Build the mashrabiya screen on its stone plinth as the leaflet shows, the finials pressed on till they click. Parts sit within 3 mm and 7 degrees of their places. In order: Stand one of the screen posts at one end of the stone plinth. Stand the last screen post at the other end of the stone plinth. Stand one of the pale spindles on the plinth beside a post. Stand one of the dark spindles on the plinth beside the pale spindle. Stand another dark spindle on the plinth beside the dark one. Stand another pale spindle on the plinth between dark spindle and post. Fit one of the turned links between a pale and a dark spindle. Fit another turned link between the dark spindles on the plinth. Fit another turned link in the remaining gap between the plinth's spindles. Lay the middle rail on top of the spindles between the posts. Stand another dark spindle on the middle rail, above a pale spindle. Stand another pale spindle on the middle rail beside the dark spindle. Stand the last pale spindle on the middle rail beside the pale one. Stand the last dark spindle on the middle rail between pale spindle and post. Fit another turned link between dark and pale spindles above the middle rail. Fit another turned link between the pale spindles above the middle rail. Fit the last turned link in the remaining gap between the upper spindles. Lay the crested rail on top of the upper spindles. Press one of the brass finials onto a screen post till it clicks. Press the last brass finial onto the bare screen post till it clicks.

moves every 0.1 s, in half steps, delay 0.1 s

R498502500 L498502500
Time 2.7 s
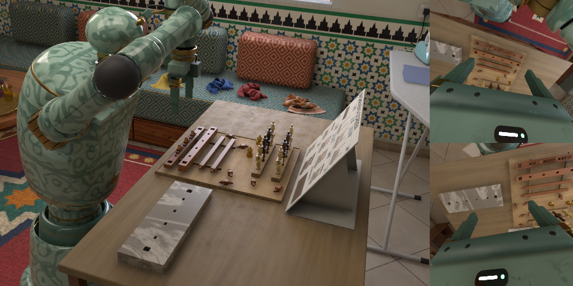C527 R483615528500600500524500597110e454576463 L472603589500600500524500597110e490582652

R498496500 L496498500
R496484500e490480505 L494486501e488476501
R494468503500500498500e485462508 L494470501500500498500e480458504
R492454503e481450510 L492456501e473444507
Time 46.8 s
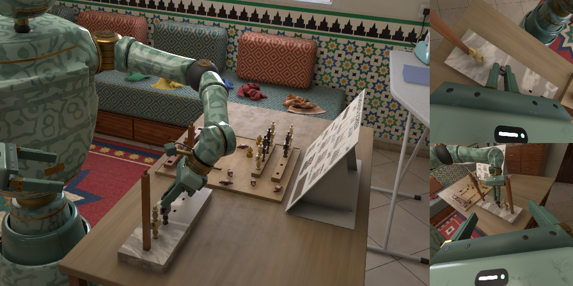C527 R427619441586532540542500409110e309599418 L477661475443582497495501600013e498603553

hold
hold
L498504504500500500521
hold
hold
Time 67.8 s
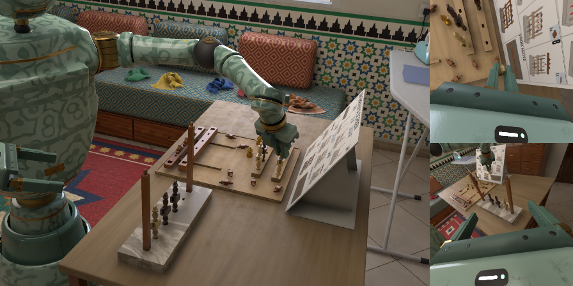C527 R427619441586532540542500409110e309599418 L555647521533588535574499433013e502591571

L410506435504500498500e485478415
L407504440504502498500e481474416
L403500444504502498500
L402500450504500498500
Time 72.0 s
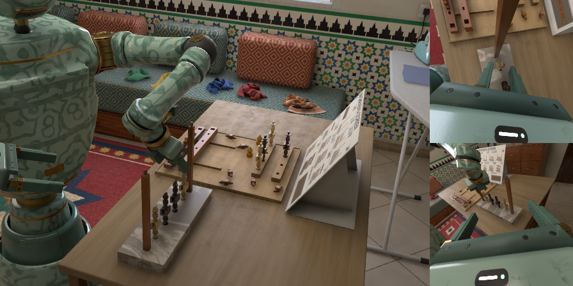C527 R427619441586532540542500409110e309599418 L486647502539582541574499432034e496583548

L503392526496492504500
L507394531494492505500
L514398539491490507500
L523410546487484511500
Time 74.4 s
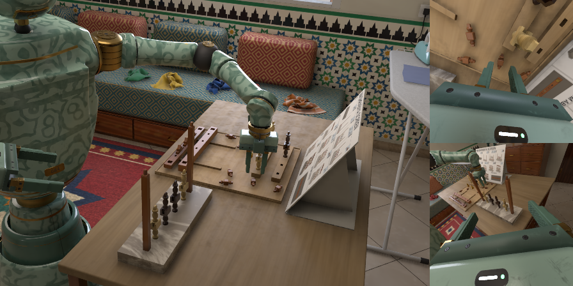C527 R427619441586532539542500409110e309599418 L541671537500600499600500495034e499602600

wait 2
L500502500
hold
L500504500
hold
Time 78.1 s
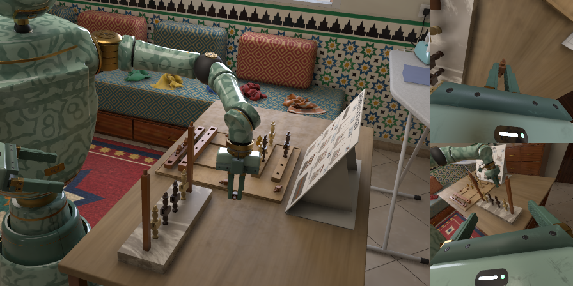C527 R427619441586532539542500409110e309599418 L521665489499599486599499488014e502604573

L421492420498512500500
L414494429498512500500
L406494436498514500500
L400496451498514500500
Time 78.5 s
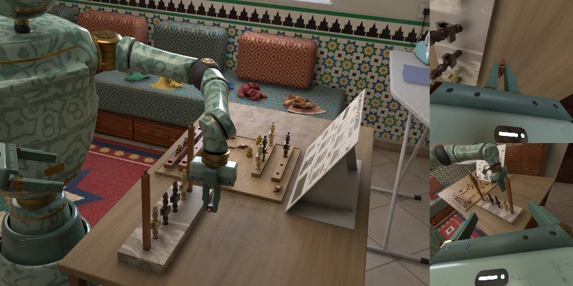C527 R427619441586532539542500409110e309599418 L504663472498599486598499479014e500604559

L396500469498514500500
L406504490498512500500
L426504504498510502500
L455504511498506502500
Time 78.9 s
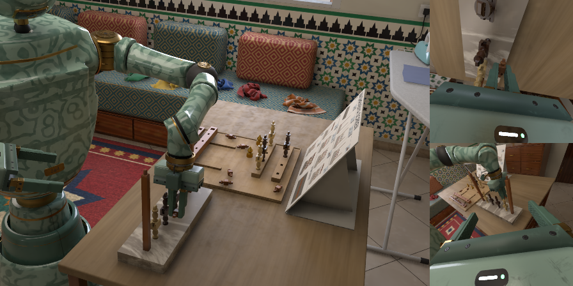C527 R427619441586532540542500409110e309599418 L484662465497599485595498470014e498604552

hold
L497504506
L500502504
hold
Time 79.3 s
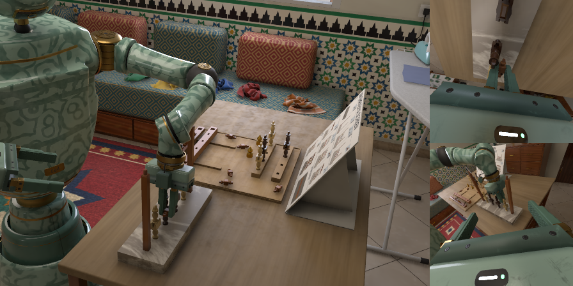C527 R427619441586532540542500409110e309599418 L480663466496599485595499468014e498605552

hold
hold
L501500506
hold
L501502506
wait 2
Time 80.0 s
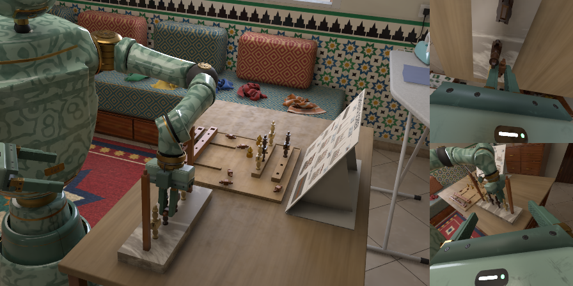C527 R427619441586532540542500409110e309599418 L480663466496599485595499469014e498605552

L487502505
L475504507
L475504507
L487504505
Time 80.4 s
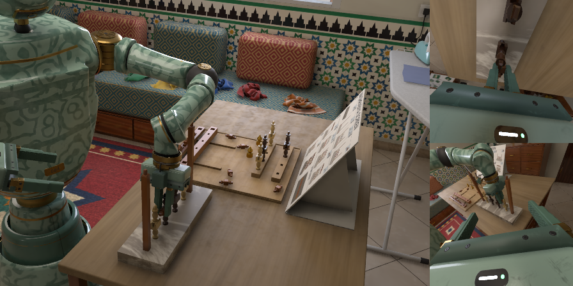C527 R427619441586532540542500409110e309599418 L477663467496599485595499469014e498605552

L494508505
L498510504
L501510508
L501508510502498500500
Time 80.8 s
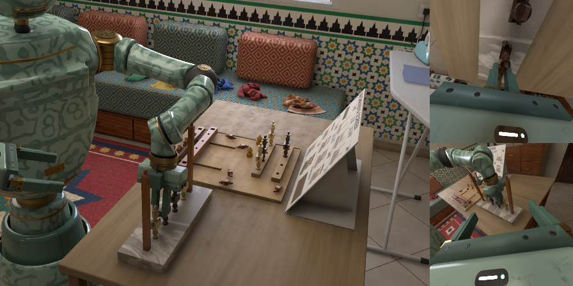C527 R427619441586532540542500409110e309599418 L476664467496599485595499468014e497606551

L503510508508498497500
L503514506516500496500
L498516502519502494500
L498514502519500494500
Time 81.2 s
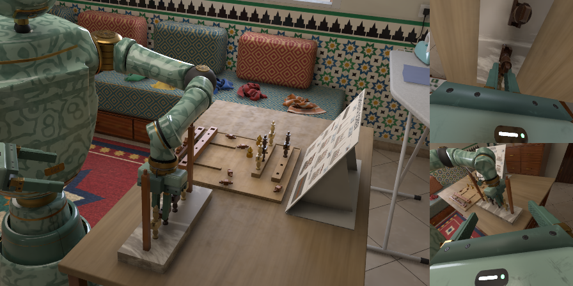C527 R427619441586532539542500409110e309599418 L476666468498600492595500469014e497606549

L500510504513500495500
L501504506
hold
hold
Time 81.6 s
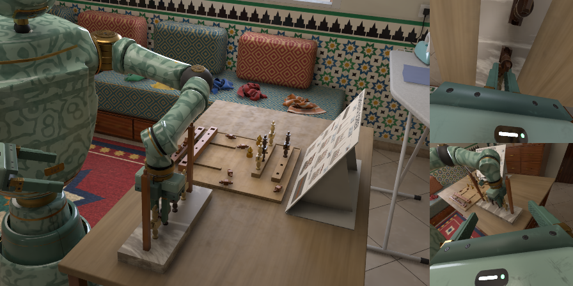C527 R427619441586532539542500409110e309599418 L476667467501600500595499469014e494604543

hold
hold
L500504504
L498506504
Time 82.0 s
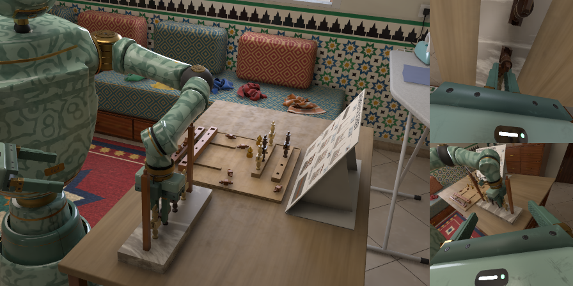C527 R427619441586532540542500409110e309599418 L476667467501600500595499469014e494604543

hold
hold
hold
L500506504500500500513
hold
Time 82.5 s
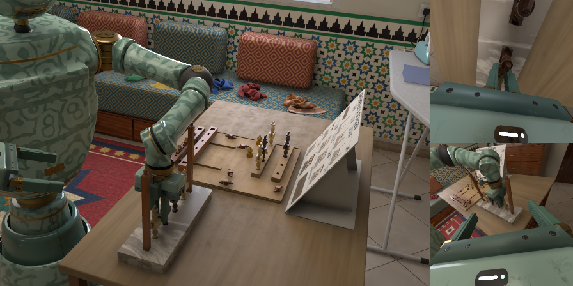C527 R427619441586532540542500409110e309599418 L476667467501600500595499469014e494604543

hold
hold
L501488506
L501468506
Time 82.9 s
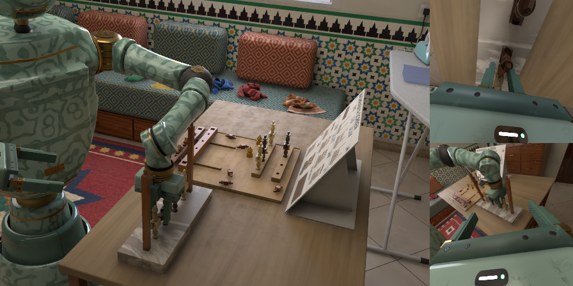C527 R427619441586532540542500409110e309599418 L476668467501600500595499469027e494604543

L501444506500504500500
L499428506500514500500
L497412508500524502500
L497400512500532502500
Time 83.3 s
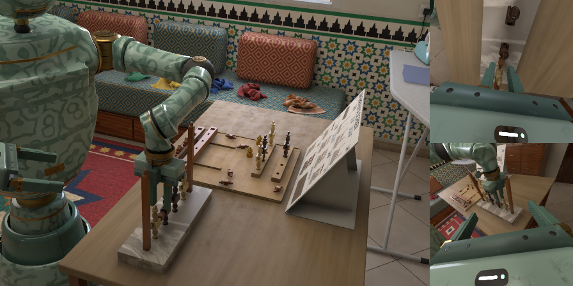C527 R427619441586532540542500409110e309599418 L476655468501600499593498463027e495598544

L508398519500540500500
L523408530502550500500
L541430540502556500500
L554454548502556500500
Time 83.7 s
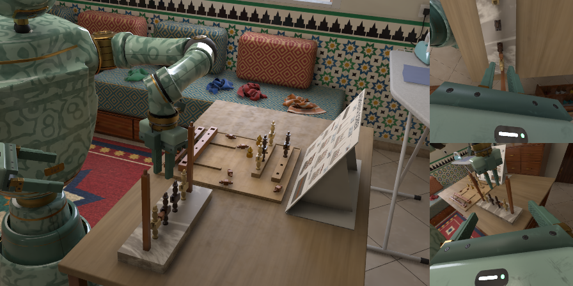C527 R427619441586532540542500409110e309599418 L477637471501600500580499440027e496584548

L564476555502556498500
L569490561502558498500
L571504565502558498500
L568514567500558500500
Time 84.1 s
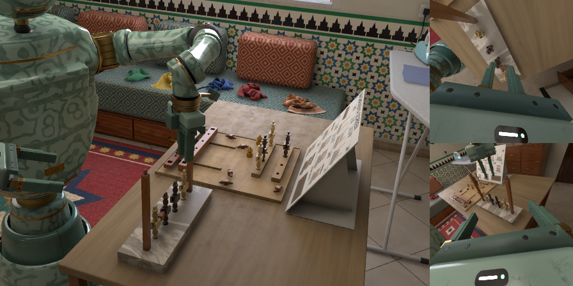C527 R427619441586532540542500409110e309599418 L490630481502600500549499413027e499578560

L562522572500558500500
L557530576500558502500
L553538581500558502500
L550546585500558504500
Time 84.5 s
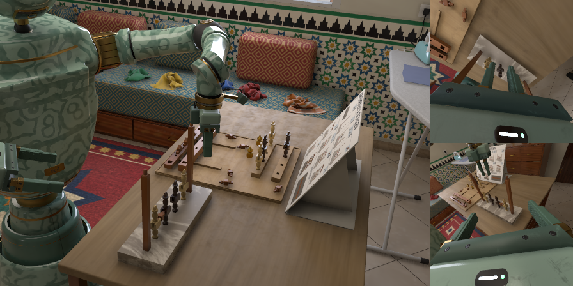C527 R427619441586532540542500409110e309599418 L504634497501600499505499400027e501579574

L546552588502558504500
L544556588502558504500
L540558588500558504500
L536558589500558504500
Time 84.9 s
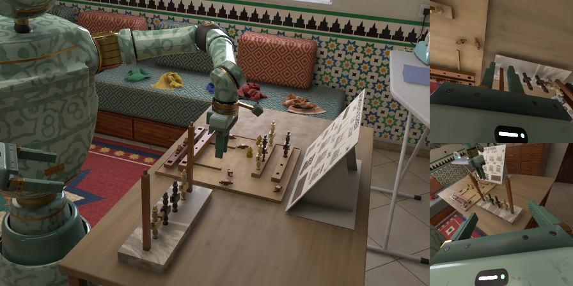C527 R427619441586532540542500409110e309599418 L514645514498600500464500407027e501584589

L531558585500558500500
L527560582500558498500
L521560578500558498500
L516558575498558498500
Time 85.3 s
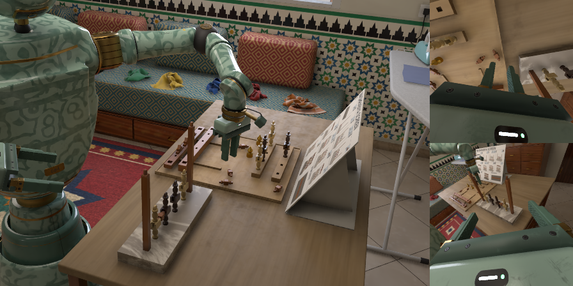C527 R427619441586532540542500409110e309599418 L520657531498600501429500430027e498589602

L512556571496556498500
L509554565496556498500
L506548556498552498500
L505536542500544498500e503496494
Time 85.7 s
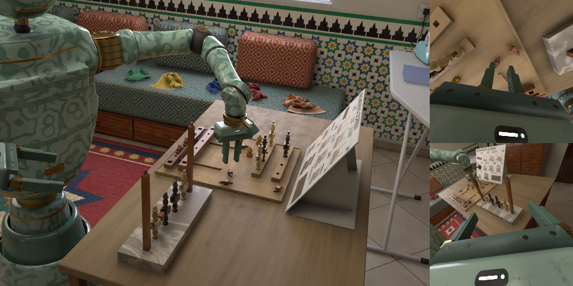C527 R427619441586532540542500409110e309599418 L522668545500600500407500464027e494594612

L503522528500528500500
L502510514500512500500
hold
hold
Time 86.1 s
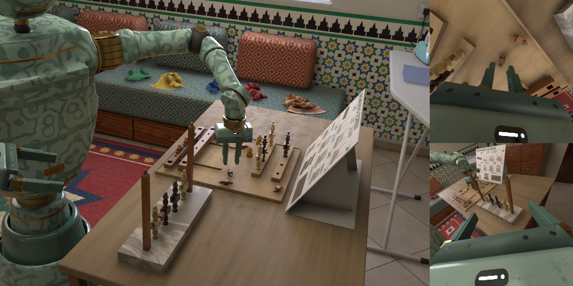C527 R427619441586532540542500409110e309599418 L523672549501600500402501481027e492594616

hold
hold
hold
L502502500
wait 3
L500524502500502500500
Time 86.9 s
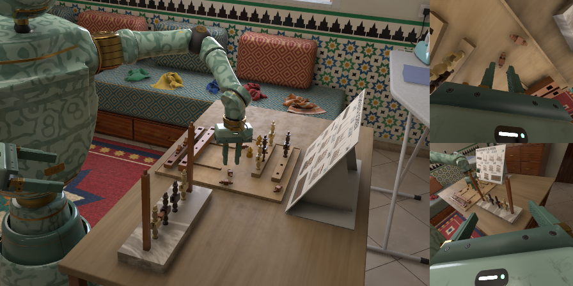C527 R427619441586532540542500409110e309599418 L523672549501600500402501480027e492594615

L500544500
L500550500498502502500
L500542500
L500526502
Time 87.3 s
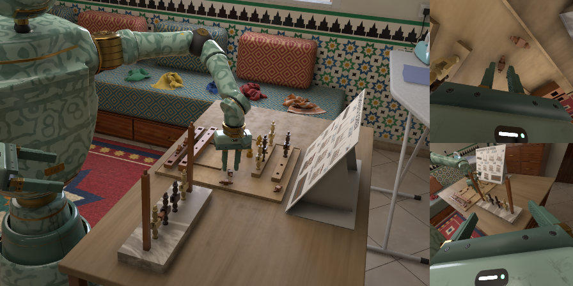C527 R427619441586532539542500409110e309599418 L523679549500600500402500481027e494596613

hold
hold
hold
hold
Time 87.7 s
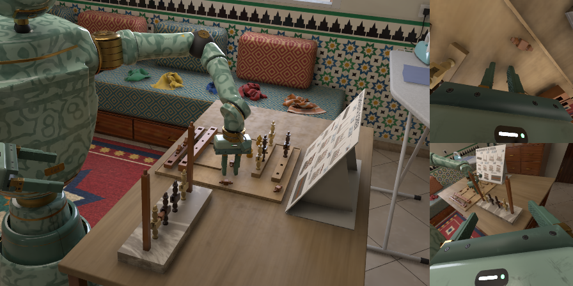C527 R427619441586532540542500409110e309599418 L523682549500600500402500482027e494597612

hold
L500482504
L501460508500502500500
L505450526500514500500
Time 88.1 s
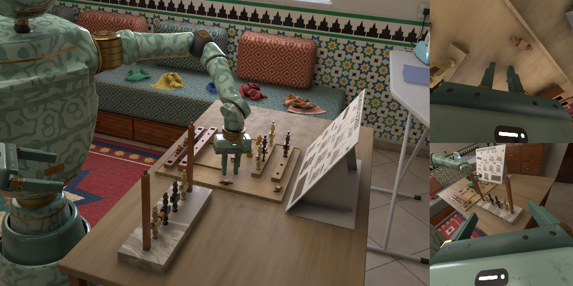C527 R427619441586532540542500409110e309599418 L523680549500600500402500481027e494596613

L508454551500526500500
L510474577500536500500
L514492593502540500500
L513506583502534502500
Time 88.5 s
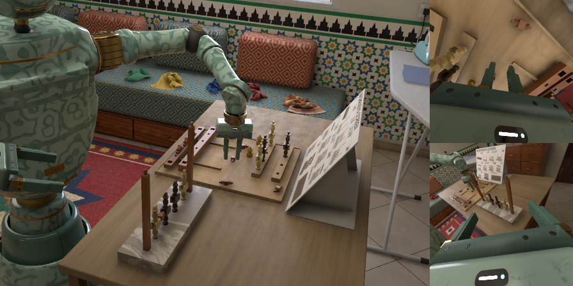C527 R427619441586532540542500409110e309599418 L524671558500600499400500498027e488595622

L510510559500524502500
L507510531500514500500
L503506512
hold
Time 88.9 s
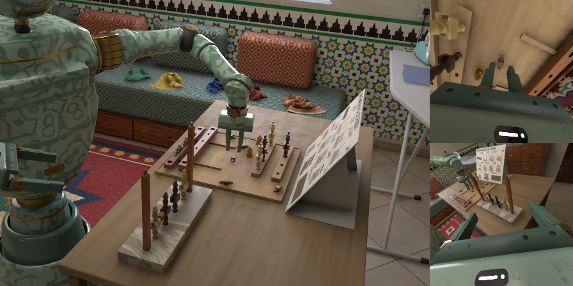C527 R427619441586532540542500409110e309599418 L526672570500600500401500516027e482597629

hold
L501516506498498502500
L501530508
L501540510500498500500
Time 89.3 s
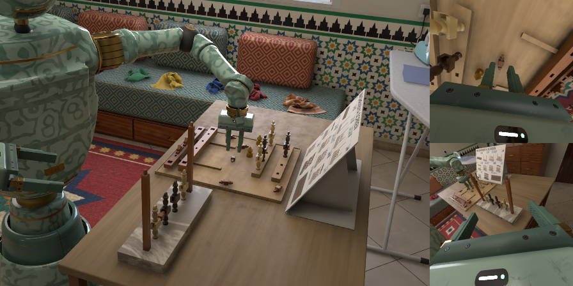C527 R427619441586532540542500409110e309599418 L526673571500600500401500516027e482597629

L503540506500498500500
L502534504
L500528504
L500518504
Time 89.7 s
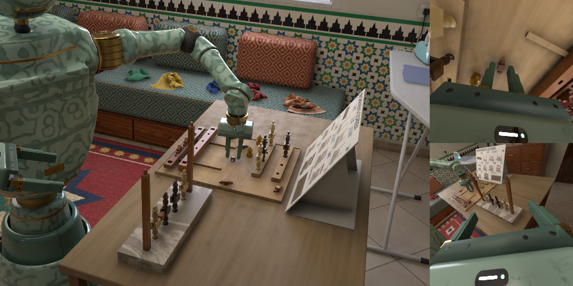C527 R427619441586532539542500409110e309599418 L526680572500600500401500515027e484598628

hold
hold
hold
L502504502500500500473
hold
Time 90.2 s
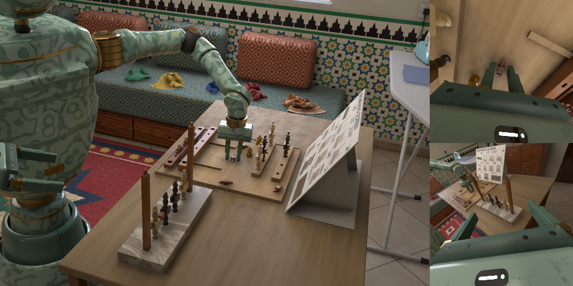C527 R427619441586532539542500409110e309599418 L526682572500600500401500515027e484598627

hold
hold
L500490496
L499468490
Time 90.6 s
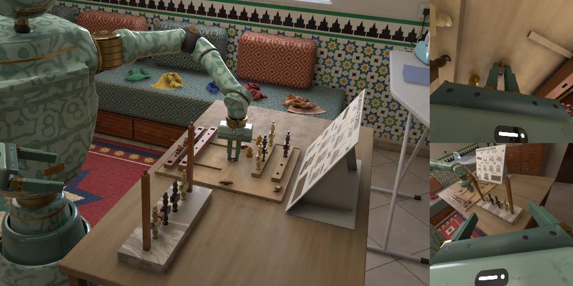C527 R427619441586532540542500409110e309599418 L526682572500600500401500515014e484598627

L499450470498502500500
L496444442
L491446416498504502500
L489448403496504502500
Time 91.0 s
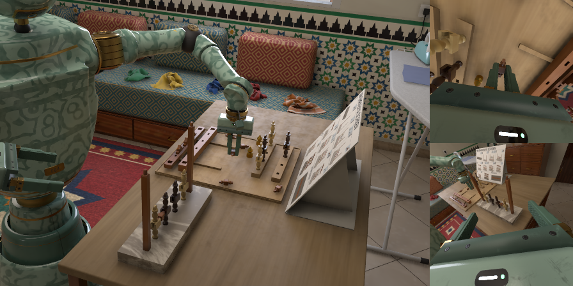C527 R427619441586532539542500409110e309599418 L525672565500600499401501516014e485597627

L487454397494506501500
L484460393494506501500
L482466391494506503500e551470398
L484470389492504503500e547470392
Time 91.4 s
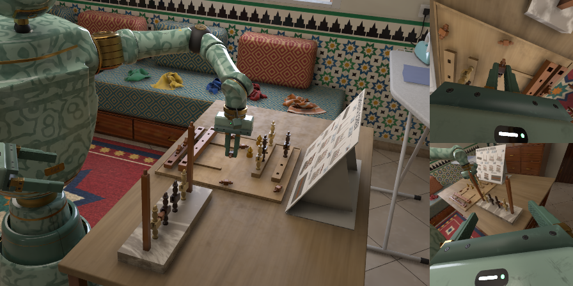C527 R427619441586532539542500409110e309599418 L522662544500600497402500520014e492593615

L482472391492506501500e540470387
L480476392492506501500
L476480390492506501500
L472486390492508501500
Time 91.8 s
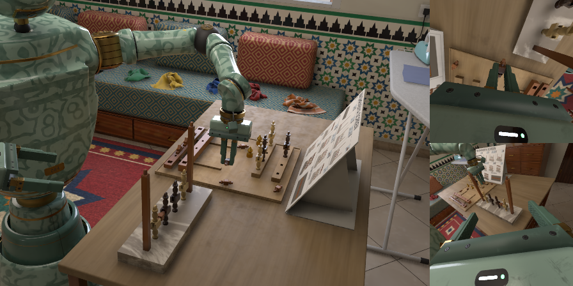C527 R427619441586532539542500409110e309599418 L517655517498600492403500524014e499589599

L464494393492510501500
L451506399494508503500
L439518406494506503500
L432524411492504501500
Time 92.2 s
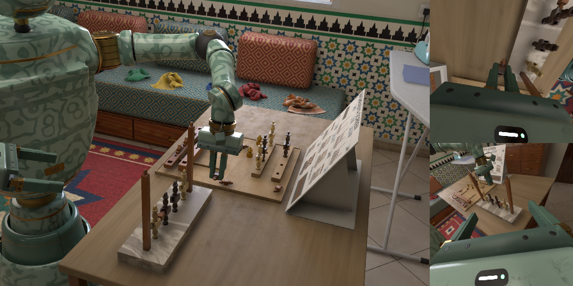C527 R427619441586532539542500409110e309599418 L509654495496599489404500529014e502588580

L424530426
L414534447494502501500
L419534475
L436528499498502500500
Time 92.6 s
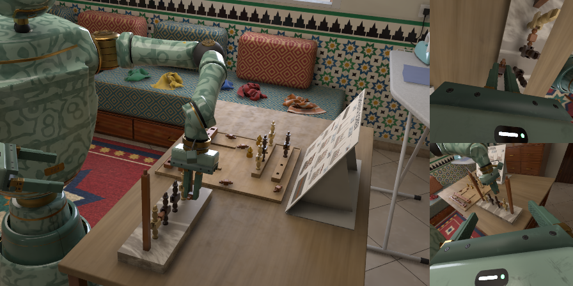C527 R427619441586532539542500409110e309599418 L492660480496599485405500531014e502592566

L459518511
L483510510
L497504506
hold
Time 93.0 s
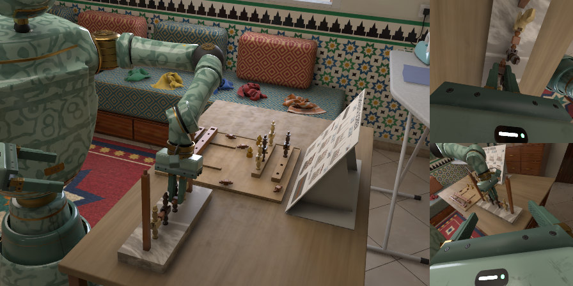C527 R427619441586532540542500409110e309599418 L485663480496599485405501532014e501594564

hold
L500502504500502500500
L498502504
L489500509
L481500514
L483502514
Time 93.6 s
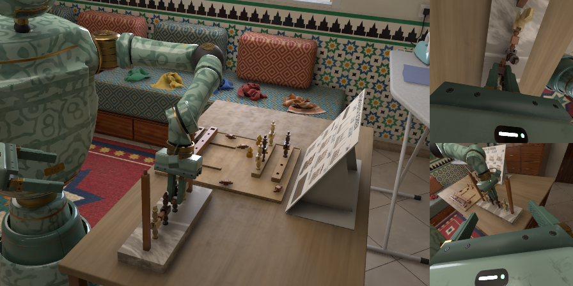C527 R427619441586532540542500409110e309599418 L484663481495599485405500532014e501594564

L489504509
L496508504
L498510504
L501510506
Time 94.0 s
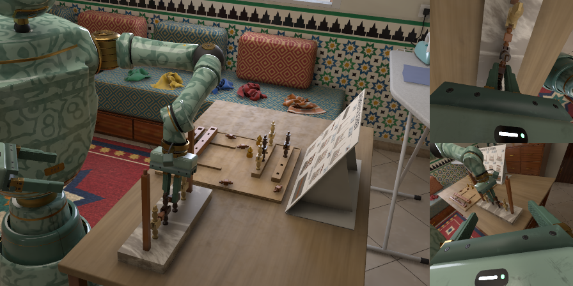C527 R427619441586532540542500409110e309599418 L481663482496599485405501532014e501594565

L503508508502500500500
L503510508508500497500
L501514506515500494500
L500516504519500494500
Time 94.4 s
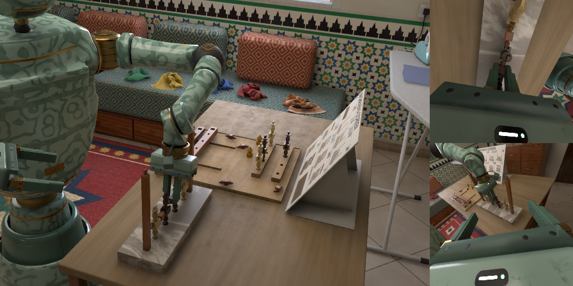C527 R427619441586532540542500409110e309599418 L481665483496599488405500532014e501594564

L500514502519500494500
L500510504513500495500
L500504504
hold
